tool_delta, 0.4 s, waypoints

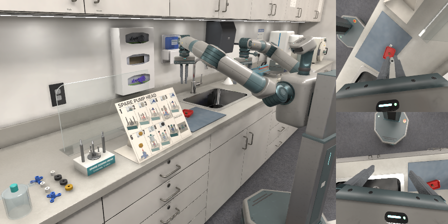R 520 380 1716, 0 100 0, -82 0 -57, 128. L 105 357 1590, 1 100 1, -100 1 -8, 16. Base. Camera 615, 0 34 94, 100 0 0

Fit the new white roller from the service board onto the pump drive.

R500500500500500500500 L559533446500501537493 B500500500
